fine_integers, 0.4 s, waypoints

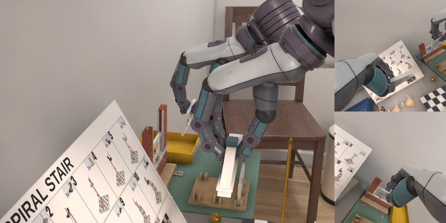R 688 -60 956, 25 -1 -97, 97 -4 25, 1, tips 22 47 152, 34 68 154, 9 68 154. L 583 256 1018, 7 -1 -100, -100 4 -7, 11, tips 22 -42 153, 33 -73 155, 9 -74 155. Camera 555 933 1336, 17 -91 -37, -98 -19 1
68774,-5975,95639,21221,20454,2657,116,2156,4654,15226,3403,6788,15421,862,6832,15412,58328,25576,101834,-21422,22305,-855,1111,2169,-4158,15332,3332,-7257,15475,942,-7360,15491

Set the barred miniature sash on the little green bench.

64526,-5414,86552,20263,19511,4157,0,2259,5799,14837,3268,6177,15205,817,6288,15177,58383,25565,101839,-21421,22299,-841,0,2267,-5660,14904,3214,-6550,15251,885,-6646,15188
